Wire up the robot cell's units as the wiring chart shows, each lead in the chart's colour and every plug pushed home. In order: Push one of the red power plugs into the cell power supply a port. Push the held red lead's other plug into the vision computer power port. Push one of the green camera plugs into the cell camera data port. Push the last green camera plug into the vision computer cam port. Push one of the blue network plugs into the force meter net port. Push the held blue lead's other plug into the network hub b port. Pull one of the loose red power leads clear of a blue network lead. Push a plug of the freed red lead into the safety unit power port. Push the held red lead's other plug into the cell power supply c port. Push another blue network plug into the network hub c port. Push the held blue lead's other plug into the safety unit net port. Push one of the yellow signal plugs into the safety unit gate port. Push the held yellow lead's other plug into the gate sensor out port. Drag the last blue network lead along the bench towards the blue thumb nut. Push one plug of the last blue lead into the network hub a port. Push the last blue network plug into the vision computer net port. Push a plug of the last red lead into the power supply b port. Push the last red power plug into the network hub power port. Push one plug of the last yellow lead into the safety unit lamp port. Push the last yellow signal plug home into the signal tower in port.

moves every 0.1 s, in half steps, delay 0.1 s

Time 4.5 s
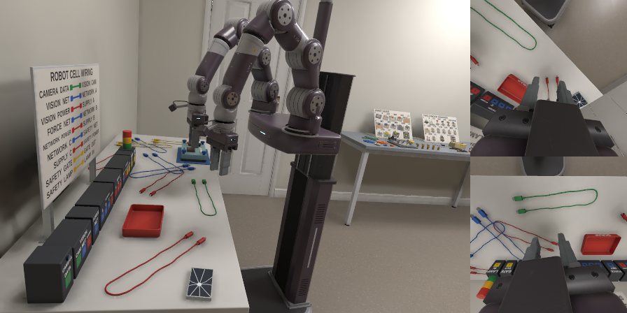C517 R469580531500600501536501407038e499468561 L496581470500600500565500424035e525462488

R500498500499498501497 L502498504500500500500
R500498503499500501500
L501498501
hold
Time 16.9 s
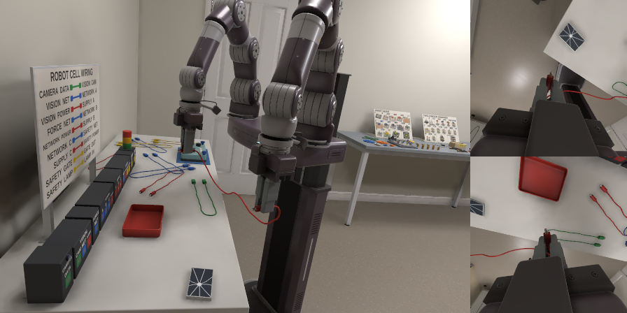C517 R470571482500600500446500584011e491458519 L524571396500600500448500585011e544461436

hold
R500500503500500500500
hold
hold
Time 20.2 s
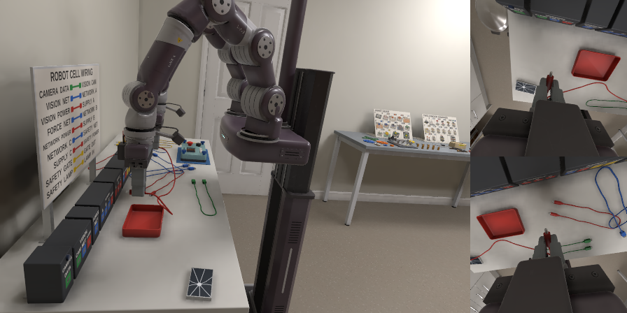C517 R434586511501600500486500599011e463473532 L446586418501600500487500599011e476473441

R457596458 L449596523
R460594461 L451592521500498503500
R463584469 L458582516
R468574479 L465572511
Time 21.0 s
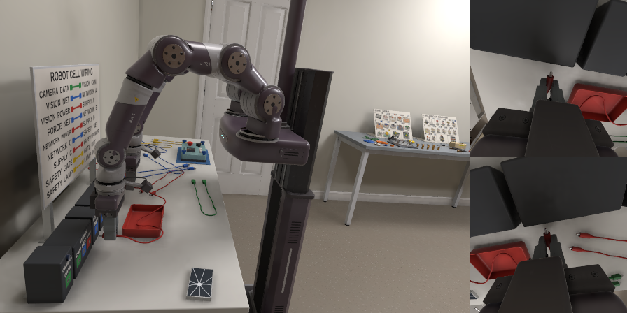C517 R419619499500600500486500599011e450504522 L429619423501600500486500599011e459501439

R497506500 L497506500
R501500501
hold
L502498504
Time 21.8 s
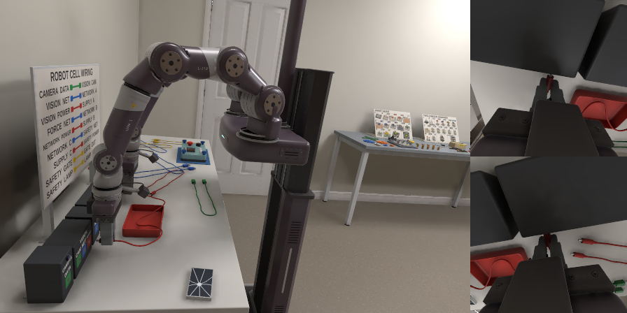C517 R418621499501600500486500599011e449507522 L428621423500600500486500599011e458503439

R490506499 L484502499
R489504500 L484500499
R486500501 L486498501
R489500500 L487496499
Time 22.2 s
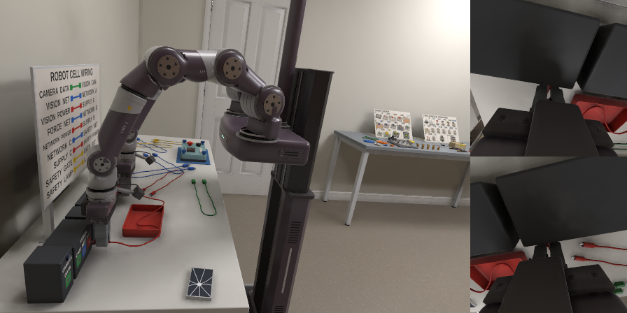C517 R415623498502600501486499599011e448509522 L424622422500600500486500599011e457505439

R486500501 L487498499
L489500500
hold
hold
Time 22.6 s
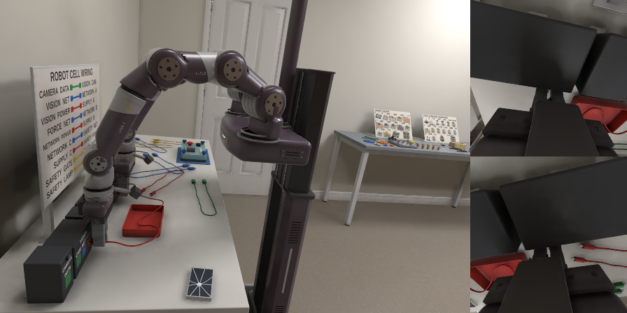C517 R414623498502600501486499599011e447510523 L424621422501600500486500599011e457506439

R486500501 L489500500
R483500501 L484500499
R479500500 L479500500
R476500500 L474500498
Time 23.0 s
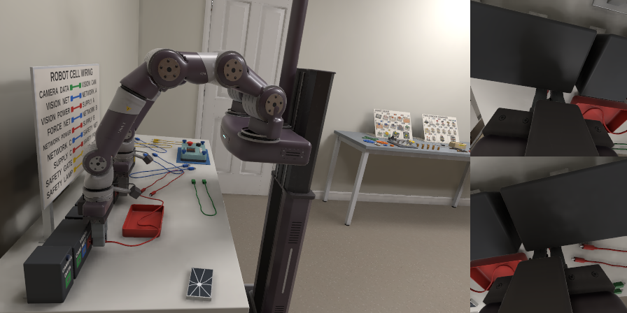C517 R414623498502600501486499599011e447511523 L423621422501600500486500599011e456507439

R473500500 L474500498
R473500500 L473500497
R483500501 L484500499
R489500500 L490500502
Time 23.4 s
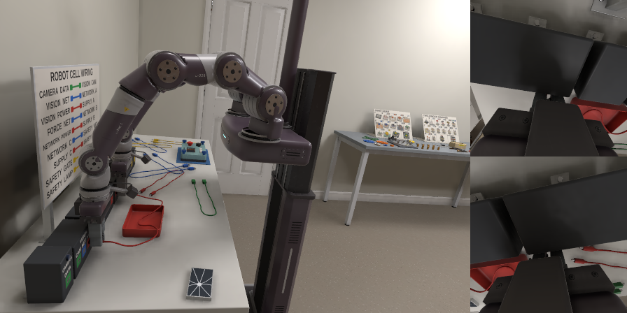C517 R413623498503600501486499599011e446512523 L422621422501600500486500599011e456508440

R496500502 L497500503
R502500504 L503500503
hold
R502500504
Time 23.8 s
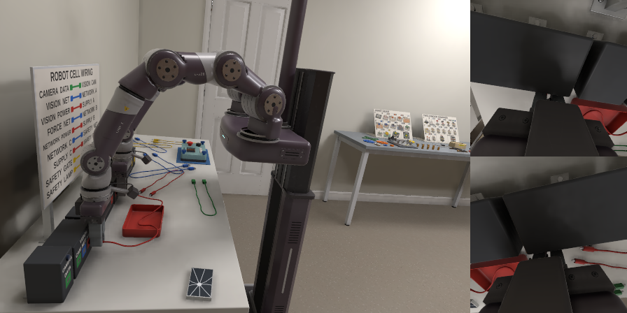C517 R413623498502600501486500599011e447511523 L422621422500600500486500599011e456506439

hold
hold
R499498504
R497500503500500500511 L500500503500500500511
hold
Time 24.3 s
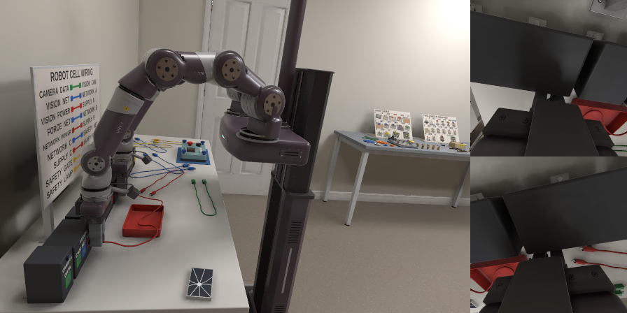C517 R412623498501600500486500599022e447511523 L422621422500600500486500599020e456506439

L500498503
hold
R504494501
R503484503 L501486501
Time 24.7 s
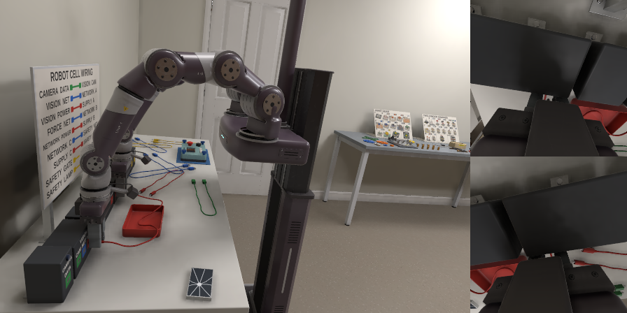C517 R412623498501600501486500599022e447511523 L422622422500600500486500599022e456506440

R502472504 L502472504
R503454511500504500500 L503454511500504500500
R508440521500510500500 L507442520500508500500
R513438545500520500500 L512440543500516500500
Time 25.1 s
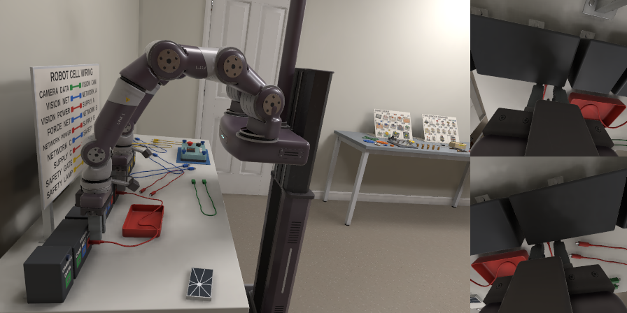C517 R413614500501600501489500599022e448502525 L422613424500600500489500599022e458498441

R521446571500530500504 L517448570500526500503
R525454591500540500500 L522458591500534500500
R527460601500544500500 L524464601501540499500
R529462605501546499500 L526466605501542499500
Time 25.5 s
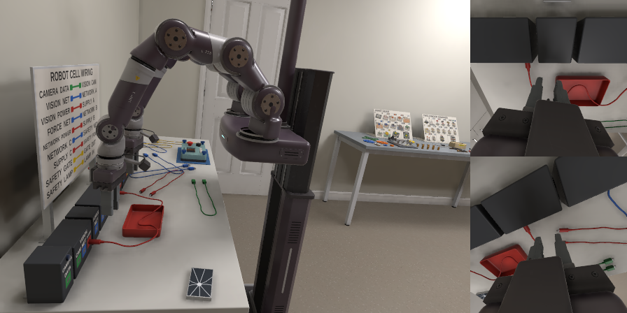C517 R417604518500600500517500599026e450487535 L426603441499600499512501599025e460486453

R530460606501548499503 L526468605501542499503
R530460606500548500500 L526468605501542499500
R530462606500546500500 L527468606501542499500
R530462606501546499500 L526466605501542499500
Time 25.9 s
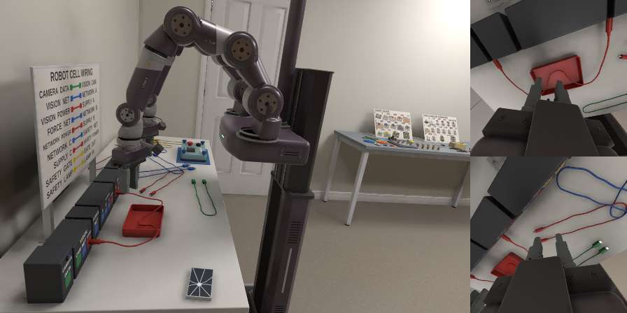C517 R423595540500600499550501587029e453475550 L431597464500600499542501591028e464477468

R530462606501548499504 L526466605501540499504
R530460606503548500500 L526468605503540500500
R531462605503546500500 L524468604503542500500
R530464601503544500500 L526468605501542499500
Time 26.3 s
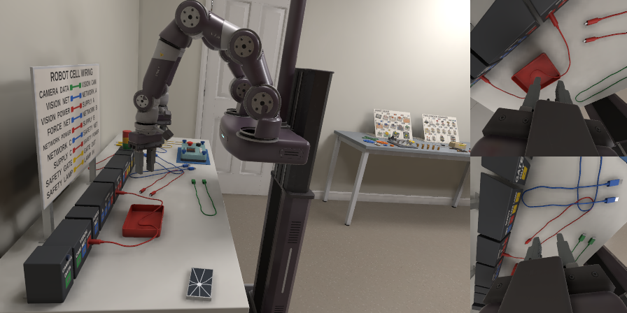C517 R429587563500600499577501564033e460466565 L436589487499600499568501573032e470471482

R525466591503540500503 L527468604501540499503
R520474570503532500500 L524470598503540500500
R515484543501520499500 L522472588503536500500
R507490520501510499500 L516480566501526499500
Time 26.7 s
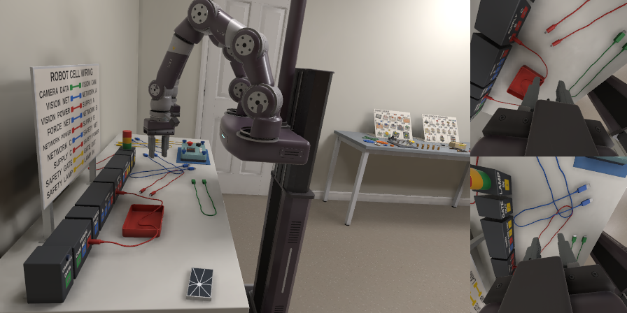C517 R434582578499600499589501545036e465462574 L441583508499600499586501551035e476467493

R503496506 L510486542501518499500
L505492521
hold
hold
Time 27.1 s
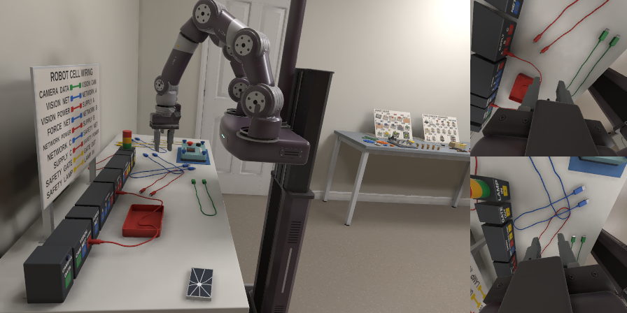C517 R434581578500600499590501543036e466462574 L442581514500600499590501544035e478467496

hold
hold
L503500497
R501498496 L503500494
hold
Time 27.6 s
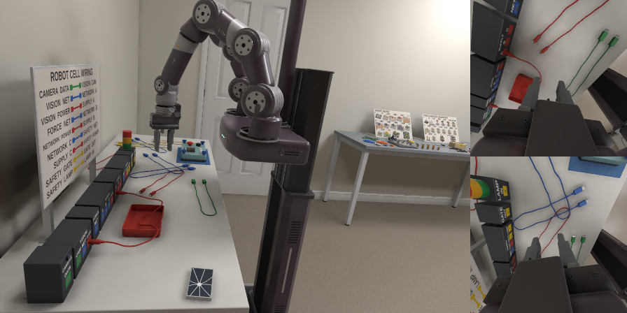C517 R434581578500600499590500543036e466462574 L442581514500600500590500544035e478467496

R503498497
hold
hold
B499500499
B492497494
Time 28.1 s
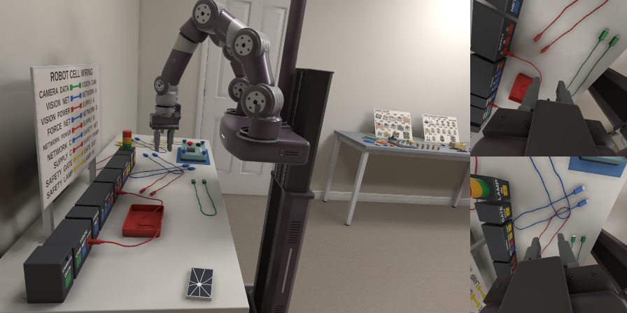C517 R434581578500600499590500543036e466462574 L442581514500600500590500544035e478467496

B480492484
B466487474
B455484466
B448482460
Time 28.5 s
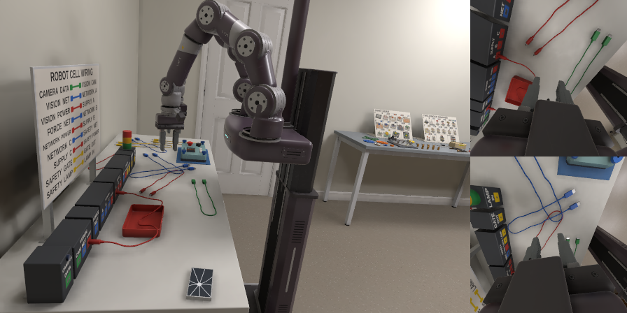C517 R446582588500600500592500538036e483461585 L451582523500600500592500539035e489466506

B446481459
B450482462
B458485467
B470489476
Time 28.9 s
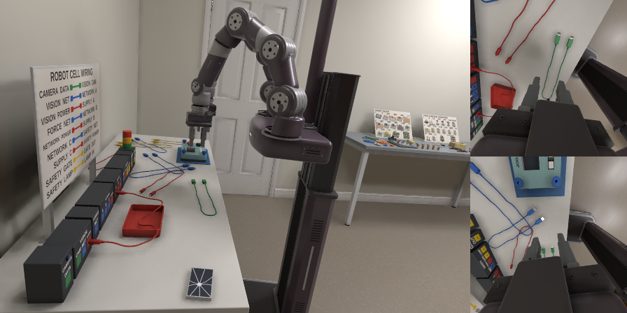C517 R478581609499600499596501527036e510462600 L475581544499600499596501528035e507467521

B484494487
R494500495501500499500
hold
hold
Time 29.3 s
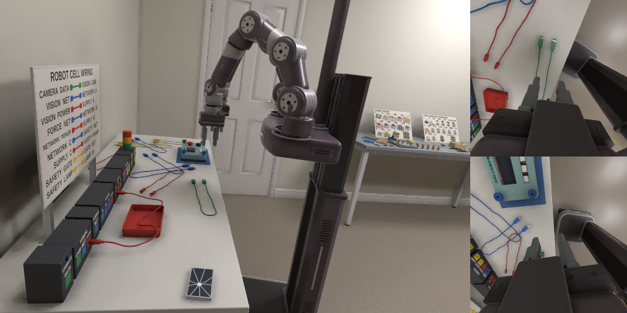C517 R486581613500600500597501524036e516462602 L481581548500600500597501524035e511467524

hold
hold
hold
R501498499
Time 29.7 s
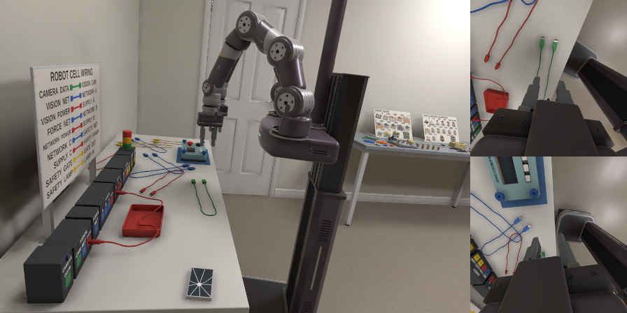C517 R486581614500600500597500524036e516462602 L481581549500600500597500524035e511467524

hold
hold
R500500497 L501500499
R493512493 L497514503
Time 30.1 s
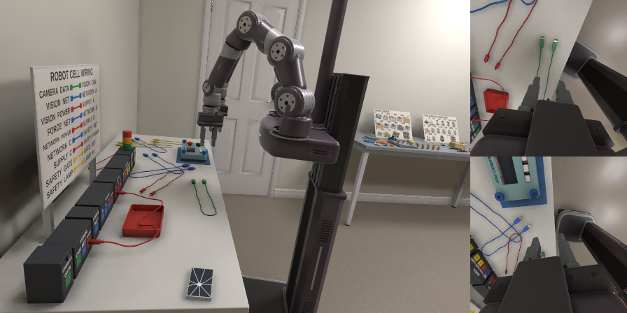C517 R485582613500600500597500524036e515462602 L480582548500600500597500524035e511467524

R480528487 L490534507
R461552478 L479562516
R449566470 L468584523
R454558474 L464598527
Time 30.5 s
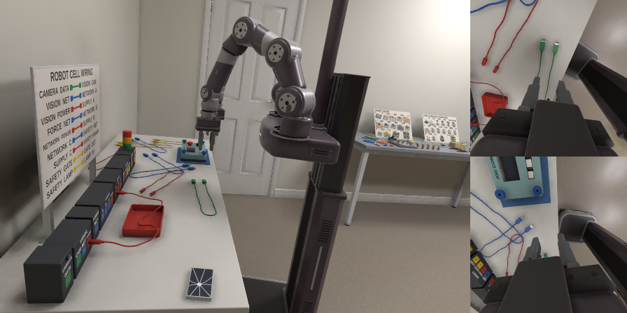C517 R479590610500600500597500524036e505471602 L477592551500600499597500524035e504478530

R471538481 L467600527
R488516489500498503500 L477588519
L486574512
R503498497 L495550506
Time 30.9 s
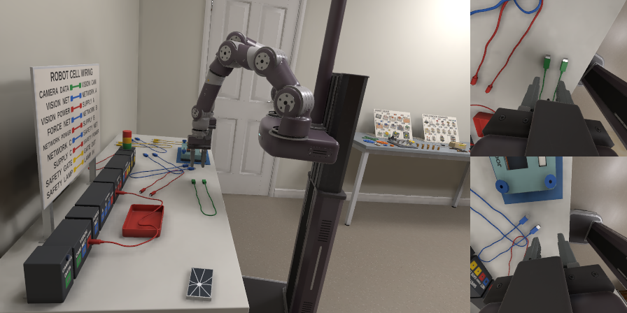C517 R473598607500600500597500524036e501476600 L470612556501600499597500524035e496496536

L499530501
L501512499
hold
L501498499
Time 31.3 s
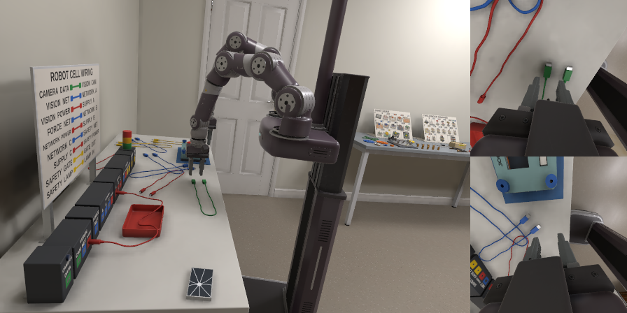C517 R473598607500600500597500524036e501476600 L470618557500600499597500524035e495499537

hold
L501500499
L499508499
L496520502503500500500
L494528503
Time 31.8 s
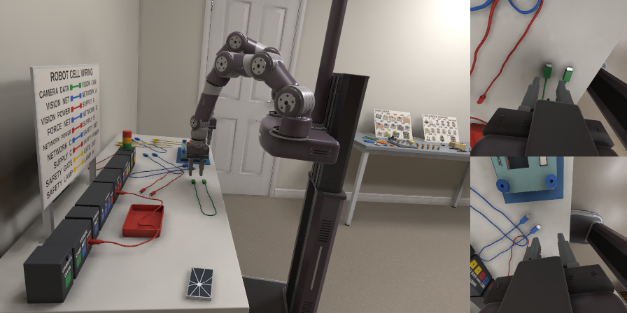C517 R473598607500600500597500524036e501476601 L469620557500600500597500524035e494502537

L494534503
L496530502
L501524499
L503516497
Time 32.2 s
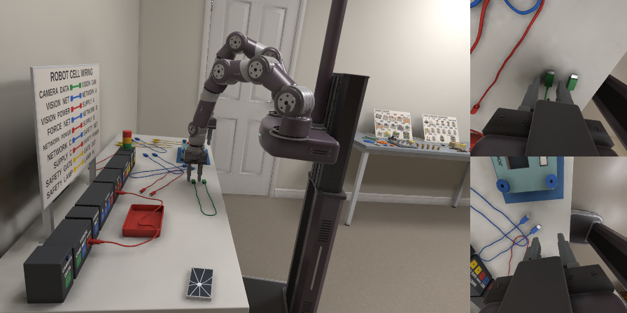C517 R473598607500600500597500524036e501476601 L468627558500600501597500524035e493508538

L501510499
L501504499
hold
hold
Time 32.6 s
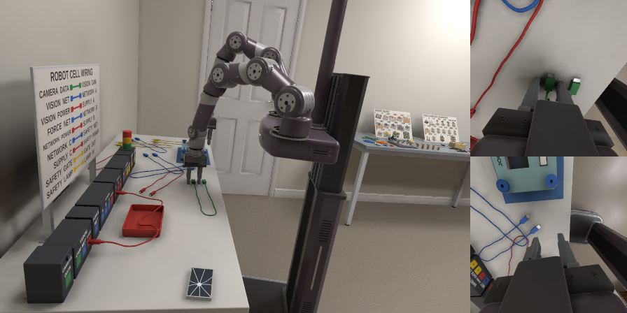C517 R473598607500600500597500524036e501476601 L468629558500600501597500524035e493510538

hold
L501498499500500500465
hold
hold
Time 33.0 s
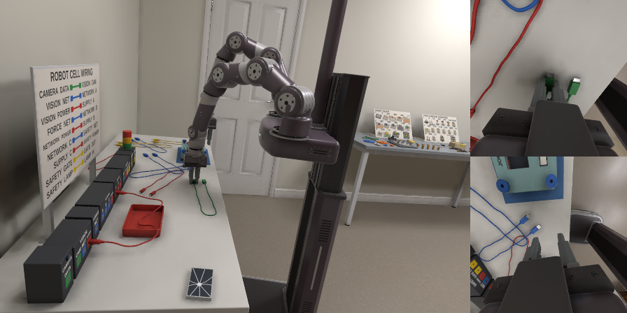C517 R473598607500600500597500524036e501476601 L468629558500600501597500524015e493510538

hold
hold
hold
L501488499
R501498496 L500476497
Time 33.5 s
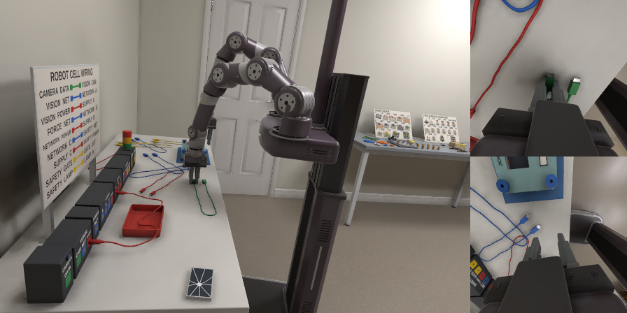C517 R473598607500600500597500524036e501476601 L468628558500600501597500524015e493509538

R503502481 L491460492
R507510463 L479448484
R510520433 L461444472
R512528407 L443448461
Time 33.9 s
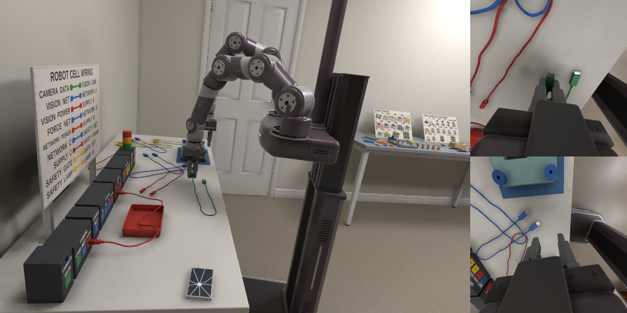C517 R474600599500600500597500524036e499477595 L463618555500600501597500524015e492501534

R514532393 L436454457
R518534386 L437460459
R518534386497500500500 L452470470
R518536392 L469480480
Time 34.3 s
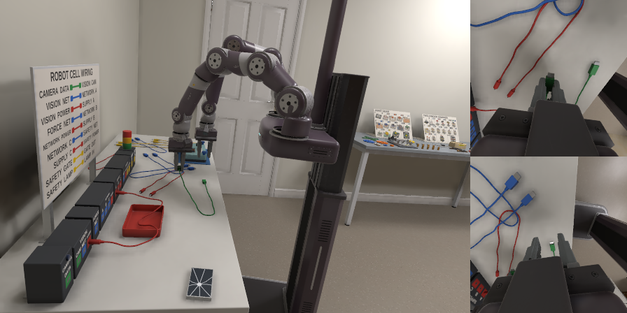C517 R477608576500600501597500524036e496483578 L450610547500600501597499524015e487497526

R515538410 L487490491
R511538432
R508532459
R505524483
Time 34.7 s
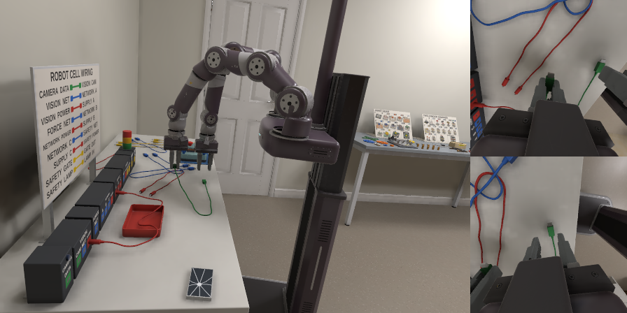C517 R480616561500600501597500524036e495490566 L448609545500600501597500524015e487497525

hold
R501502499
hold
hold
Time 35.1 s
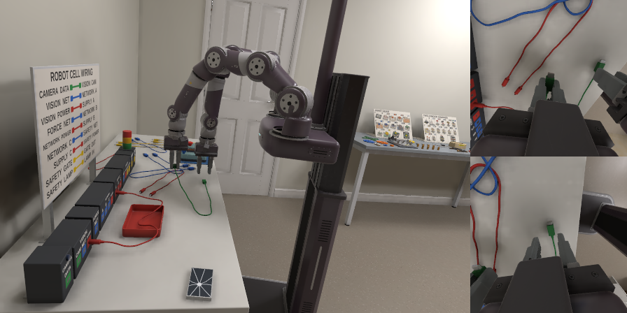C517 R480618561500600500597500524036e494492566 L448609546500600500597500524015e487497526

hold
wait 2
L501496501
hold
hold
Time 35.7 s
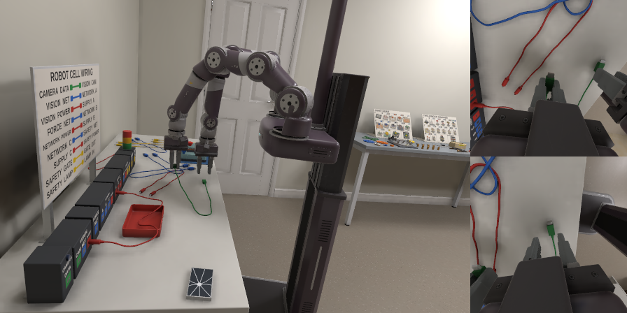C517 R480618561500600500597500524036e494492566 L448609546500600501597500524015e487497526

hold
R506510500
R508522500
R508534500
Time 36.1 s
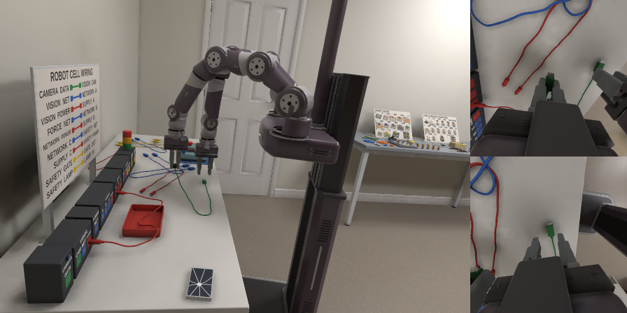C517 R481620561500600500597500524036e494494565 L448609546500600501597500524015e487497526

R508540500
R507536498
R504526498
R504518498
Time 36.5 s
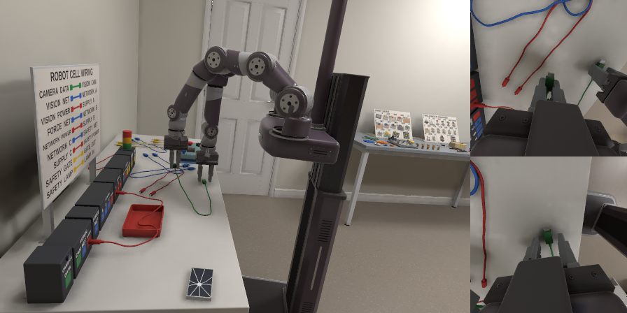C517 R482628561500600500597500524036e491502564 L448609546500600501597500524015e487497526

R503512500
hold
hold
hold
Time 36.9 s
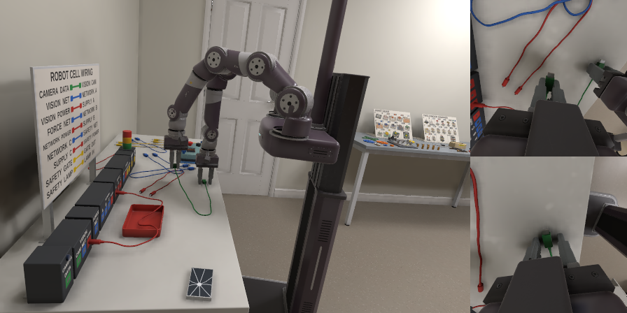C517 R482630561500600500597500524036e491503564 L448609546500600501597500524015e487497526

R501498499500498500464
hold
hold
hold
hold
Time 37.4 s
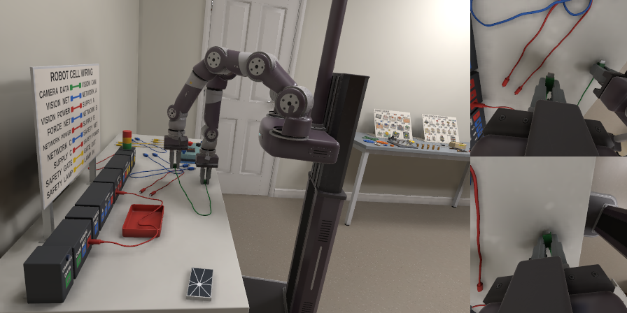C517 R482630561500600500597500525015e491503564 L448609546500600501597500524015e487497526

hold
R501488501 L505492488500496500500
R501476501 L510484474500490500500
R503458500 L516470455500484500500
R501440501 L524460435499478499500
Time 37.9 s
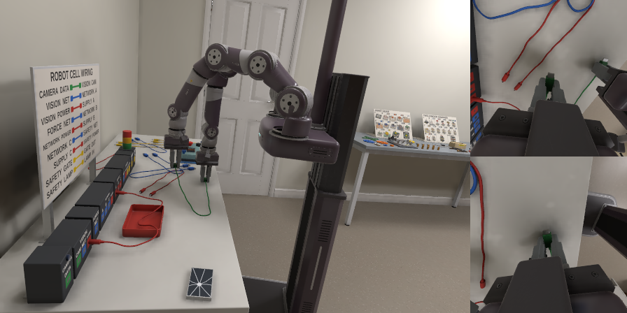C517 R482625561500600500597500525015e493498564 L450606540500600501595500531015e488492522

R499424510500494500500 L529448418499472499500
R497416521501488499500 L533442405499468499500
R493414537501482499500 L533440402499466499500
R490414553503474500500 L533440402499466499500
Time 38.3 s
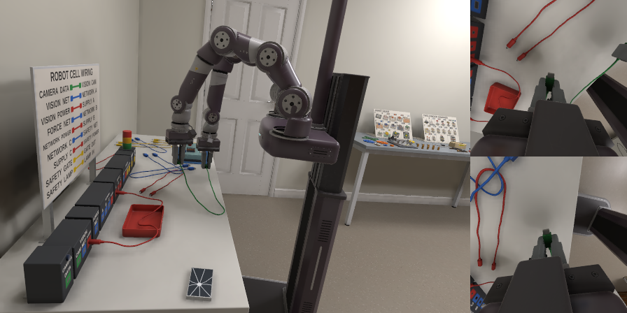C517 R481607565500600500594501533015e498482570 L456594521499600501585500552015e493478510

R486416566503466500500 L533440402497466497500
R483416574501462499500 L535440402497464497500
R482418576501462499500 L535444402499464499500
R485420573503462500500 L535448399497466500500
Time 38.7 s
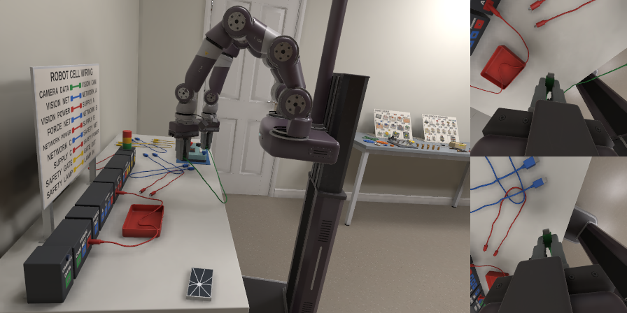C517 R477590580499600499582501557015e506468583 L463581500499600501569499572015e502466496

R494428551503460500500 L538458396497466497500
R501438525501460499500 L542468395497466497500
R511452488503462497500 L545478392499466499500
R522466455501460499500 L545486392499466499500
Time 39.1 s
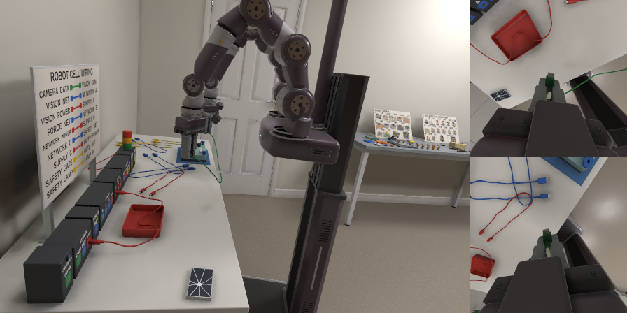C517 R477576585500600500562500578015e514460586 L472574478499600501549499587015e511460484

R535478423500460500500 L544490402497468497500
R540486406500462500500 L537492418496474499500
R537492412499466499500 L527494441497482500500
R532494426499472499500 L518496462499488499500
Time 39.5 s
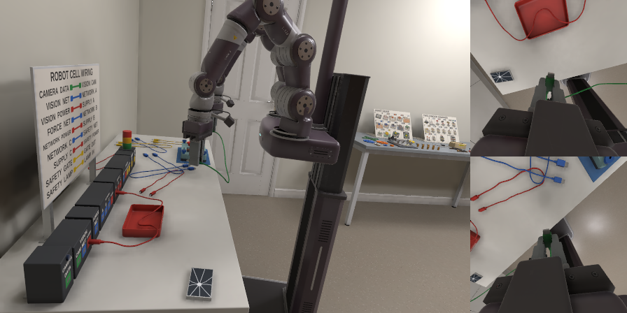C517 R484573568500600501538499592015e521457577 L479573460499600501531499595015e516458476

R523496448497480500500 L508496483
R517496467497488500500
R511498485499494499500
L503498503
